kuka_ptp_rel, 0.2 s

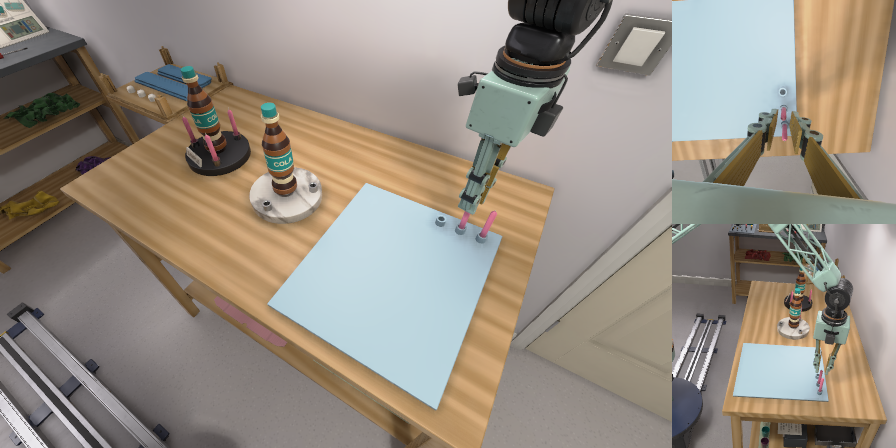R joints 18 49 85 0 46 83, 876 -273 115, 0 0 -100, 98 -19 -1, 26. Torso joints 151. Camera 365 -294 567, 53 36 -76, 53 -85 -3

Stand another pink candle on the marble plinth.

PTP_REL {A1 0.04, A2 0.95, A3 0.24, A4 0.00, A5 -1.21, A6 -0.04}
